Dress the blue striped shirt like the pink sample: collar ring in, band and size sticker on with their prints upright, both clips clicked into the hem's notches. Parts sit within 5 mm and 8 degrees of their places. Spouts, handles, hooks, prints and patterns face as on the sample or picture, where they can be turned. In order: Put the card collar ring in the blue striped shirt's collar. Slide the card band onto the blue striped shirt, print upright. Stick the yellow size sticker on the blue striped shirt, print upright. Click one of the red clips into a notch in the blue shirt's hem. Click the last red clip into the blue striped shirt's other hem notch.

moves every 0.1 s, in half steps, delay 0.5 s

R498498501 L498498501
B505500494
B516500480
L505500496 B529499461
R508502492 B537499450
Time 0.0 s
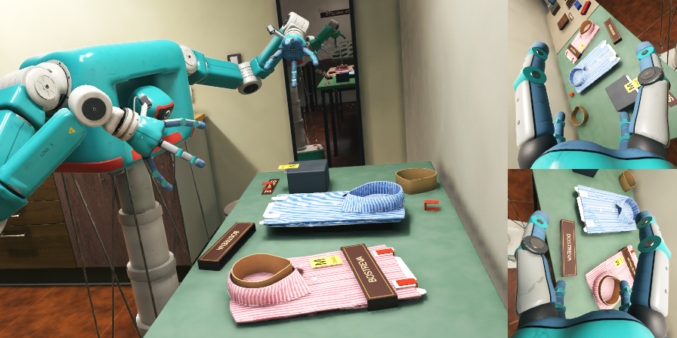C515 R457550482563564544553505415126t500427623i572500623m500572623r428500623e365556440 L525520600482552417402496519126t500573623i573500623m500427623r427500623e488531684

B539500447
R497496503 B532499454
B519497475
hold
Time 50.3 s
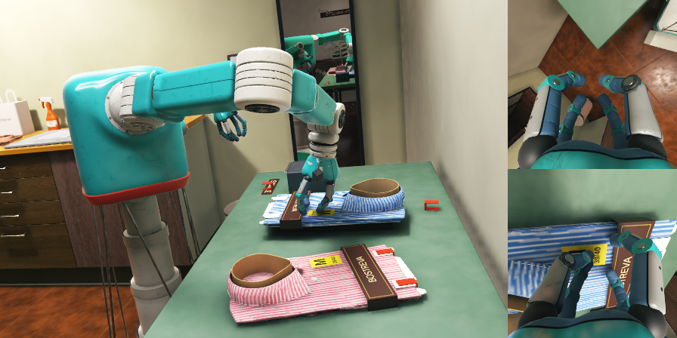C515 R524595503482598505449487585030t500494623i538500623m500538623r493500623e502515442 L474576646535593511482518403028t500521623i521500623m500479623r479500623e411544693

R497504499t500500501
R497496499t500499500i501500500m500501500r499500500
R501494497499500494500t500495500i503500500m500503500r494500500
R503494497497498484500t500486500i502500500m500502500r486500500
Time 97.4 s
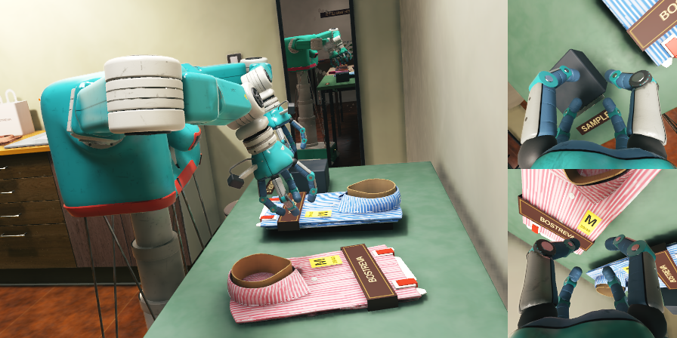C515 R510575460537593500515495599047t500470623i531500623m500530623r469500623e465510394 L517576567535593487482492402048t500530623i530500623m500469623r469500623e496524646

hold
hold
hold
hold
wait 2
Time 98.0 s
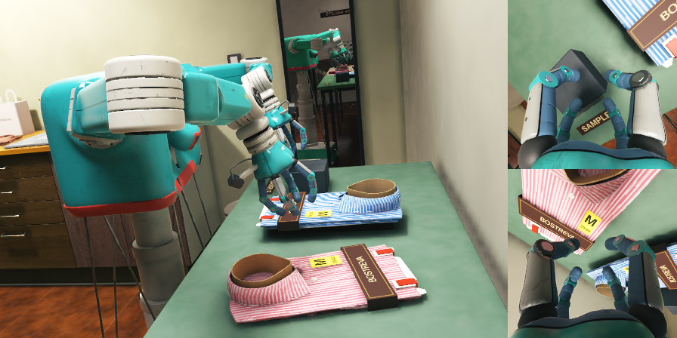C515 R510575460537593500515495599047t500470623i531500623m500530623r469500623e465510394 L517576567535593487482492402048t500530623i530500623m500469623r469500623e496524646

hold
hold
hold
hold
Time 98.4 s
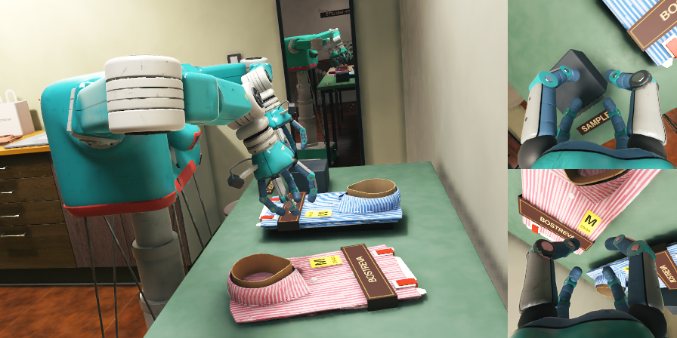C515 R510575460537593500515495599047t500470623i531500623m500530623r469500623e465510394 L517576567535593487482492402048t500530623i530500623m500469623r469500623e496524646

hold
hold
hold
hold
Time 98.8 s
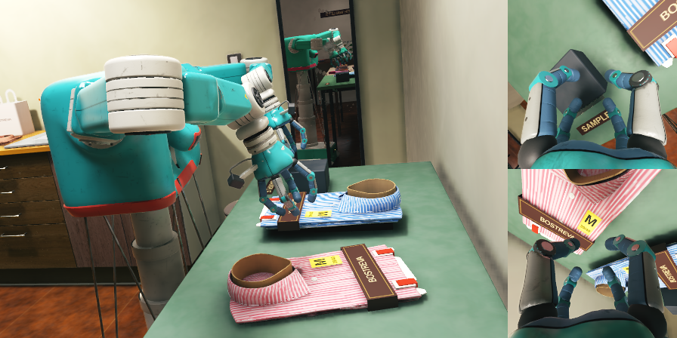C515 R510575460537593500515495599047t500470623i531500623m500530623r469500623e465510394 L517576567535593487482492402048t500530623i530500623m500469623r469500623e496524646

done
